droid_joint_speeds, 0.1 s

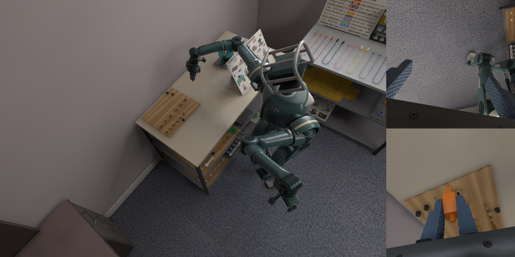R joints 74 93 -72 86 97 -78 -26, 401 -579 181, 25 8 -97, -32 95 -1, 18. L joints 104 -7 62 100 69 115 79, 314 475 379, 0 0 -100, 0 -100 0, 110. Torso joints 373. Base. Camera 632 667 1548, -5 -52 -85, -93 34 -15

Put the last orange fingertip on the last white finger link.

[0.52, 0.63, -0.27, 0.16, 0.14, -0.30, -0.22, 0.90, 0.02, 0.00, -0.01, -0.02, -0.01, 0.01, 0.01, 0.00, -0.009, 0.000, 0.000, 0.00]
